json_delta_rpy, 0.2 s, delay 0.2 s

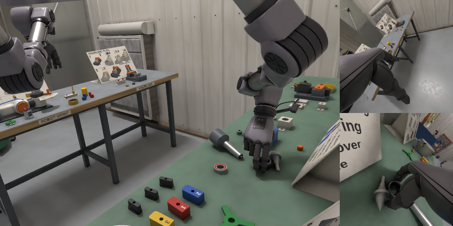R 133 -467 18, 0 0 -100, -81 59 0, 66, tips 15 7 124, 24 87 126, 5 87 125, -11 40 66, -27 37 60. L 574 244 294, 0 0 -100, -100 0 0, 96, tips 15 12 123, 26 -105 124, 5 -106 125, -16 -106 122, -40 -102 103. Base. Camera -506 -151 455, 93 -6 -36, -10 -99 -8

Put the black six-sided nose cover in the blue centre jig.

{"right": {"grip": 0.57, "thumb": {"thumb_x": 0.0, "thumb_y": 2.6, "thumb_z": 0.0}, "index": {"index_x": 0.0, "index_y": -1.5, "index_z": 0.0}, "middle": {"middle_x": 0.0, "middle_y": -2.8, "middle_z": 0.0}}}
